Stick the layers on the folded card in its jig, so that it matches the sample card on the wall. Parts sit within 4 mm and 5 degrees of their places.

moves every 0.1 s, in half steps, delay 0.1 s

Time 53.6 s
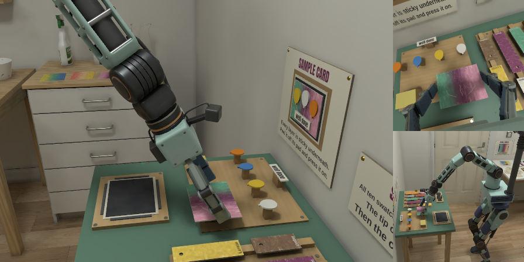C524 R508598386549587507515499401120e417470383

R498486501
R494472502
R473468508
R452474514
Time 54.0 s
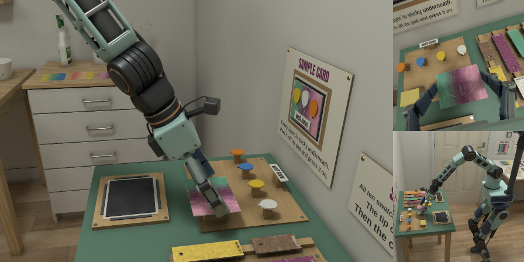C524 R507594386549587507515500401120e415468384

R448486515
R452498514e486474481
R454504514e483482499
R456504513e474490531
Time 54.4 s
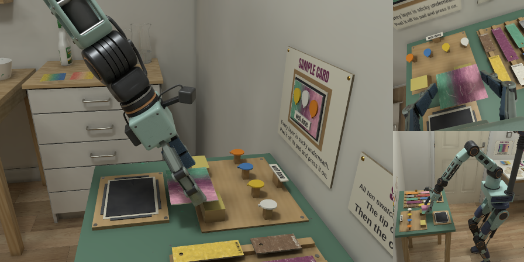C524 R496591390549587507515499401120e410460381

R444506517501498502500e458498561
R421506523
R404508527
R402512529
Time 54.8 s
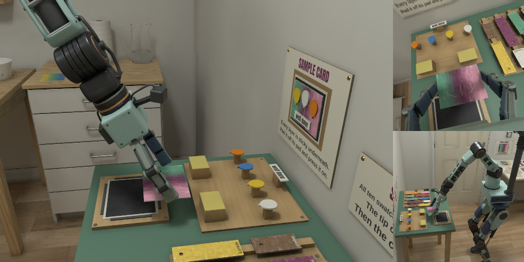C524 R479592395548587508516501401120e396459398

R418524525
R448536515
R475540506
R492530500
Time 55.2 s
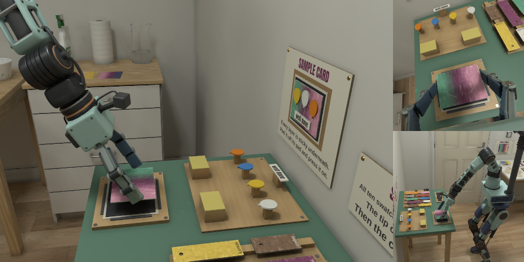C524 R466599399548587508516500401120e387465411

R498516501
hold
R500502500
hold
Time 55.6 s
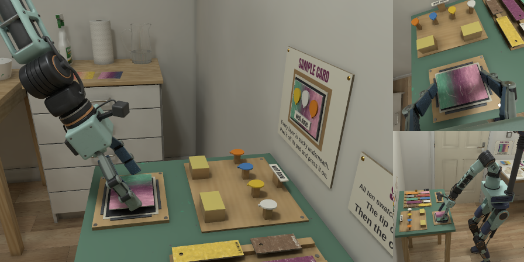C524 R466601399548587508516500401120e387467413

R500502500
hold
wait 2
R498504501500502500500
R498508499
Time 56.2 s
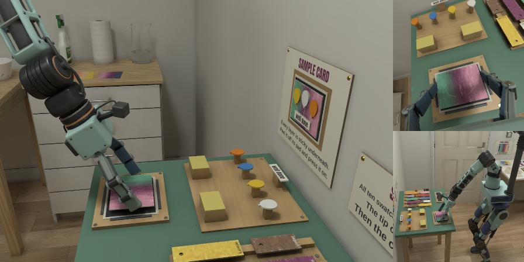C524 R466602399548587508515500401120e387468413

R498510501498502499500
R498510501
R498508501
R500504500500500500506
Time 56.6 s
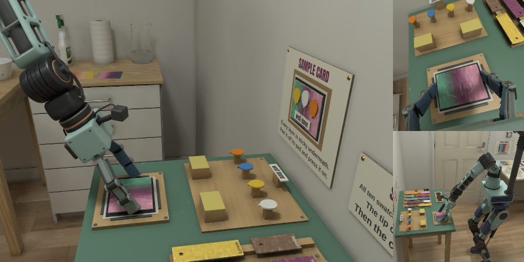C524 R465603399549587506514499401120e386470415

hold
hold
hold
R499498498
R498490499
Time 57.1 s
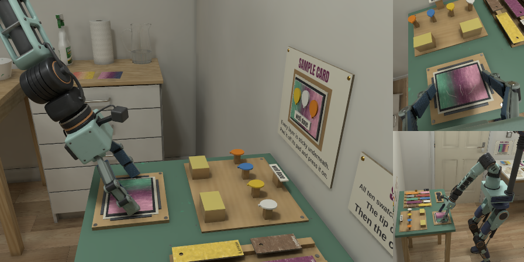C524 R465604399549587506514499401126e386470416

R496482499
R494478500
R496482499
R498490499
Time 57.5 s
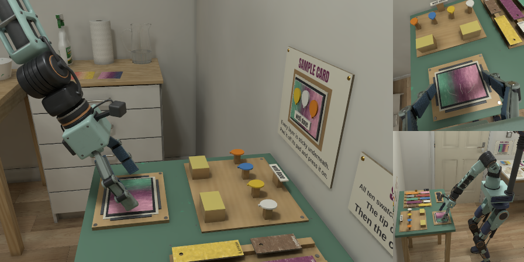C524 R464600399549587506514499401126e385466413

hold
hold
R500502500500500500460
R500502500500500500460
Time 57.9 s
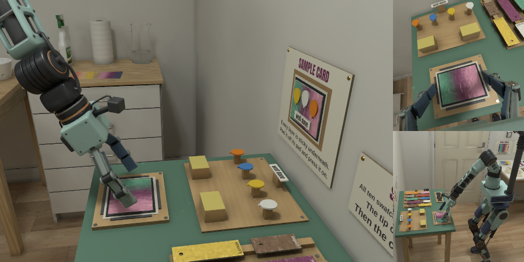C524 R464599399549587506514499401126e384465413

R500500500500500500460
R500500500500500500460
R500500500500500500460
R500500500500500500460
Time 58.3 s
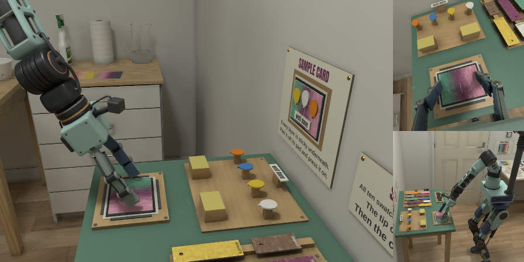C524 R464599399549587506514499401088e385466413

hold
hold
hold
hold
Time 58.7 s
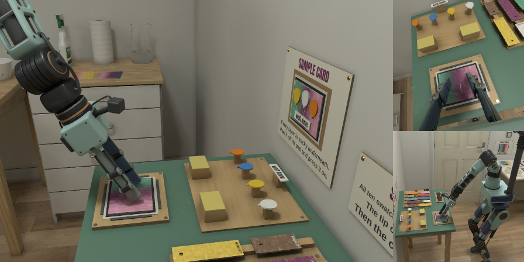C524 R464599399549587506514499401048e385466413

R500504500
R500508500
R501510502
R500508500
R500508500
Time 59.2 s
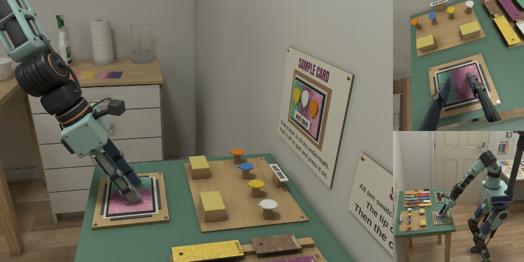C524 R464600399549587506514499401048e385467414

hold
hold
R500492500
R502474501
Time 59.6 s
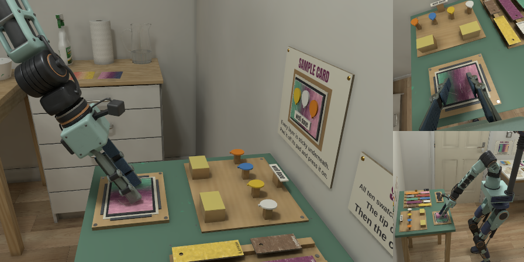C524 R464600399549587506514499401048e385466413

R515448502
R530436502502500499496
R561450503
R586472502
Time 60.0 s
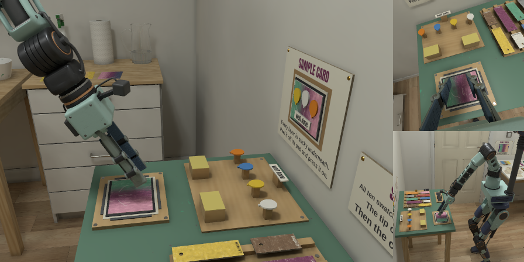C524 R471589399549587507514500401044e388455400

R592488502500498500500
R584494502
R582494501501500498500
R594494501503500497500e577528408
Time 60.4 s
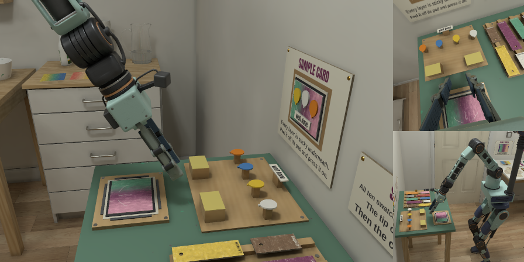C524 R491587399550587506515499401044e407455379

R604496505e576542413
R609496503e573554422
R609496503503498497500e565560437
R605498502e557566454
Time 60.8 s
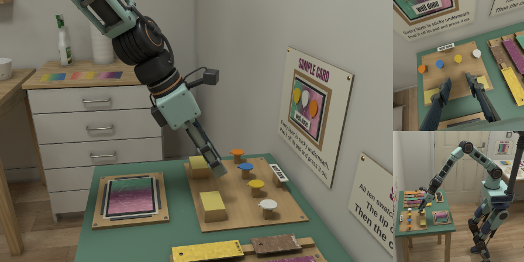C524 R511586399550587507515499401044e419463364

R597504502
R572516504
R543524504
R518520505
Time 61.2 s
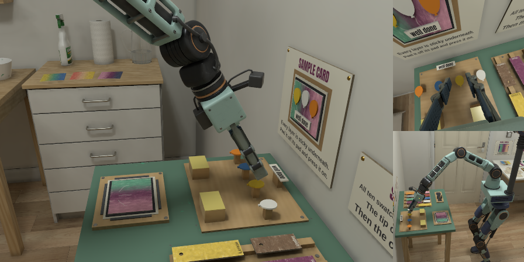C524 R530588399550586508515500401044e431480356

R505516503
hold
R501504502
hold
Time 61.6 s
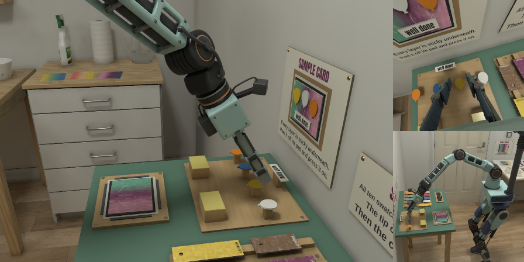C524 R530591399551586508516500401044e432482357

hold
hold
R499512502
R499524502
R501524502
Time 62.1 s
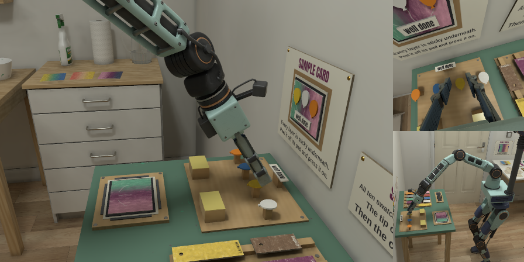C524 R530592400551586508516500401044e432482357

R502518499
hold
R500504500
hold
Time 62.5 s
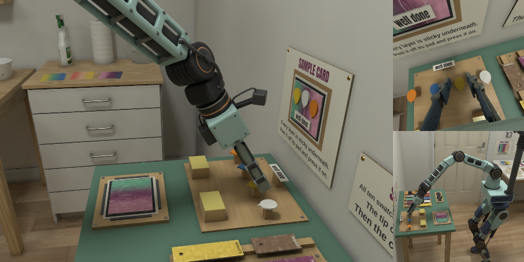C524 R530595400551586508516500401044e433485358

R498500501500500500483
hold
hold
hold
R501500502
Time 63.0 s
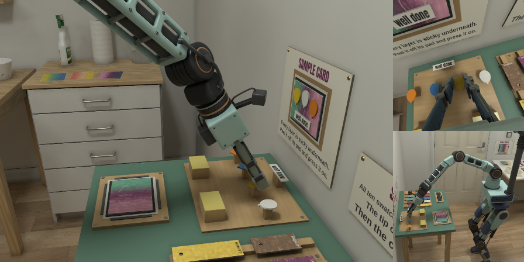C524 R530595400551586508516500401029e433485358

hold
R500492500
R500478500
R488468502
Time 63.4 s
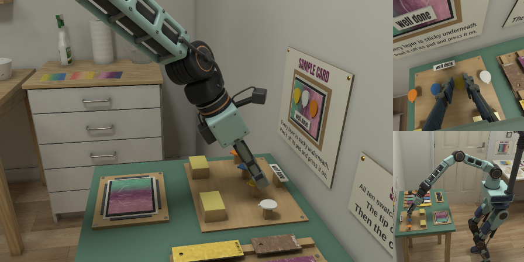C524 R530593400551586508516500401029e432483358

R468466503
R442474507
R414488513
R398502516
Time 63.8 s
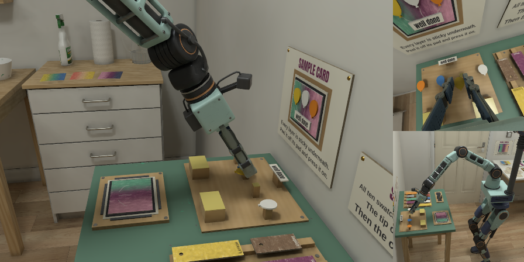C524 R521588401551586508516500401029e428475359

R394506515
R401506511498500501500
R415506509
R424506510
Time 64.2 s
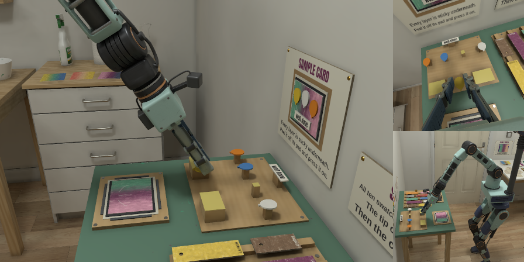C524 R497589405552585509516500401029e410460381

R423508508
R421506507
R421504509
R417510508
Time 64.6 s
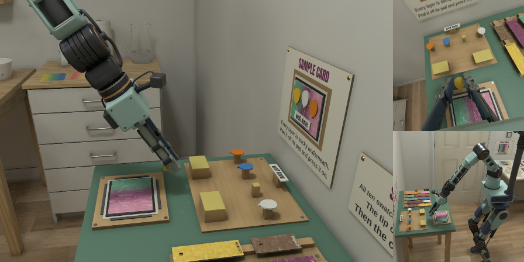C524 R482589407552585509516501401029e396459399

R414516511
R436526509
R463538503
R485534500
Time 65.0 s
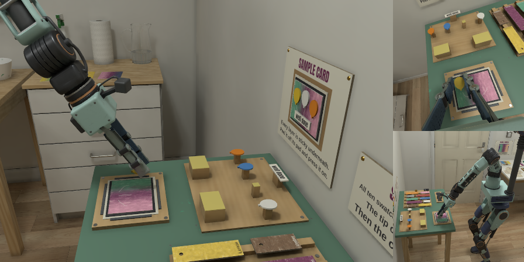C524 R467593409552585509516500401029e380463413

R496520501
R500510500
hold
hold
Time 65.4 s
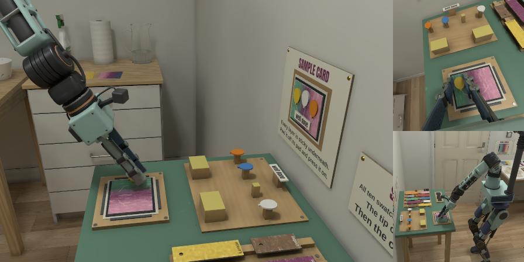C524 R466598409551585508516500401029e379468417

hold
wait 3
R500506500498500501500
R498510501
R500512500
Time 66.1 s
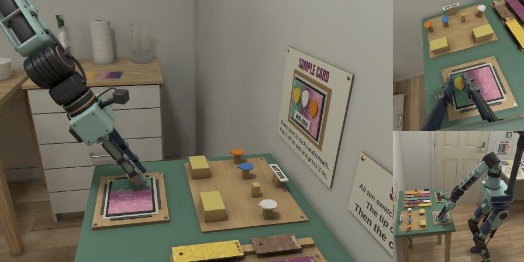C524 R466598409551586508516500401029e379468417

R499510498
R499508498
R500504500501500502505
hold
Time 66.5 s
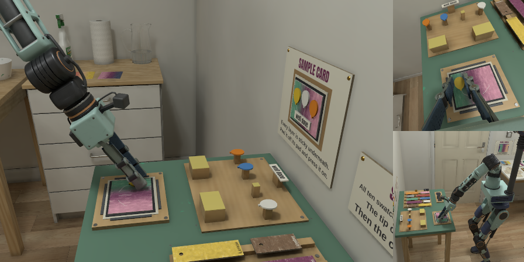C524 R466600409551586508516499401029e379470419

R500500500500500500500
hold
hold
R500494500
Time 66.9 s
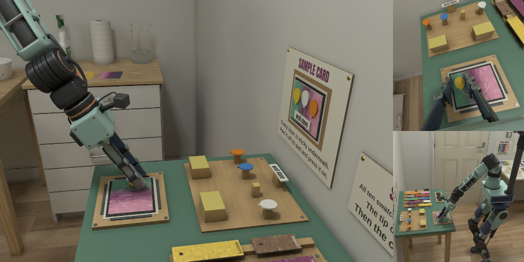C524 R466600409551586508516500401034e380470419

R500490500500500500480
R500492500
hold
hold
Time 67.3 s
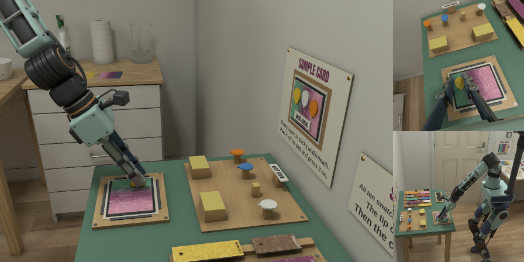C524 R466599409551586508516500401015e380468418

hold
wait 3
R500504500
R500508500
R500508500
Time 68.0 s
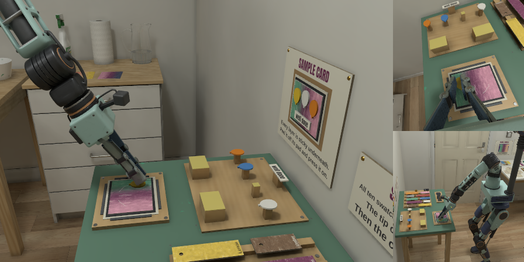C524 R466599409551586508516500401014e380469418

R500508500
hold
hold
R500492500
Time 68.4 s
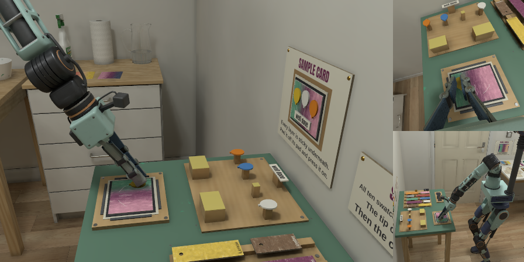C524 R466600409551586508516500401014e380470419

R502476501
R514452506
R529438514500500500507
R554452526
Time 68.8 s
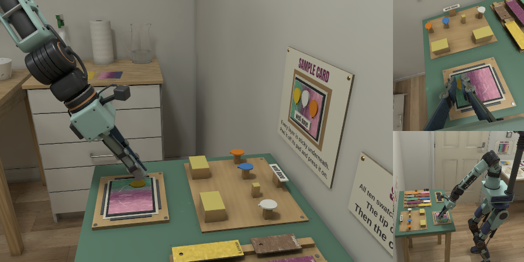C524 R468593410551586508516499401014e382460409

R575474536500500500509
R588488543
R592490543502500499506
R596490542
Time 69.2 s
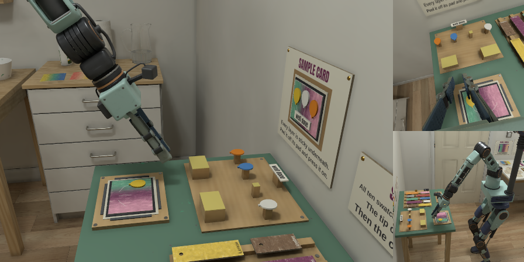C524 R484587418551586507515499401027e403458389

R595496545502500501506
R595498547
R595498547502498499507
R592500543
